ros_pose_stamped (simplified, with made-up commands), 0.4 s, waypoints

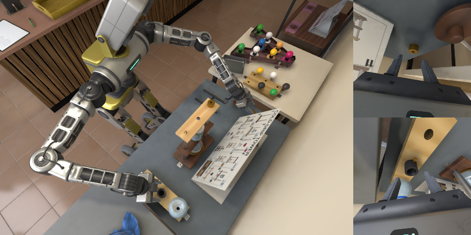R 436 -414 827, 38 18 -91, -42 91 0, 63. L 695 229 775, 70 9 -71, -13 99 0, 50. Base. Camera 586 -487 1729, -23 43 -87, 90 44 -2
right_pose: {position: {x: 0.4356, y: -0.4138, z: 0.8270}, orientation: {x: -0.209, y: 0.954, z: 0.047, w: 0.210}}
right_gripper: {position: 0.0628}
left_pose: {position: {x: 0.6951, y: 0.2287, z: 0.7751}, orientation: {x: -0.061, y: 0.922, z: 0.025, w: 0.381}}
left_gripper: {position: 0.0497}
base: {forward: 0.0000, left: 0.0000, turn_left: 0.000}

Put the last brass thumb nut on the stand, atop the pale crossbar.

right_pose: {position: {x: 0.4358, y: -0.4139, z: 0.8269}, orientation: {x: -0.209, y: 0.954, z: 0.047, w: 0.210}}
left_pose: {position: {x: 0.7121, y: 0.2307, z: 0.7405}, orientation: {x: -0.062, y: 0.922, z: 0.026, w: 0.381}}
